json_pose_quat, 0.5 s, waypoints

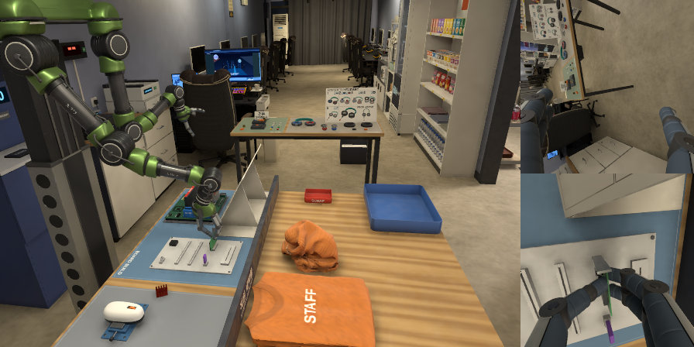R 571 -126 882, 22 0 -98, 98 0 22, 0, tips 0 -6 143, 12 5 146, -12 6 146. L 265 635 1122, 32 71 -62, -25 -57 -78, 126, tips 0 75 145, 12 -74 147, -12 -74 147. Base. Camera 987 -1220 1624, -18 90 -39, 98 17 -5
{"right": {"position": [0.571, -0.126, 0.882], "rotation": [0.078, 0.705, 0.701, 0.077], "gripper": 0.000, "thumb": [0.000, -0.006, 0.143], "index": [0.012, 0.005, 0.146], "middle": [-0.012, 0.006, 0.146]}, "left": {"position": [0.265, 0.635, 1.122], "rotation": [0.426, -0.880, 0.190, -0.093], "gripper": 0.126, "thumb": [0.000, 0.075, 0.145], "index": [0.012, -0.074, 0.147], "middle": [-0.012, -0.074, 0.147]}, "base": [0.000, 0.000, 0.000]}

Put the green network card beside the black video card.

{"right": {"position": [0.556, -0.105, 0.926], "thumb": [0.000, 0.029, 0.115], "index": [0.012, -0.027, 0.124], "middle": [-0.012, -0.027, 0.124]}, "left": {"rotation": [0.426, -0.880, 0.189, -0.093]}}
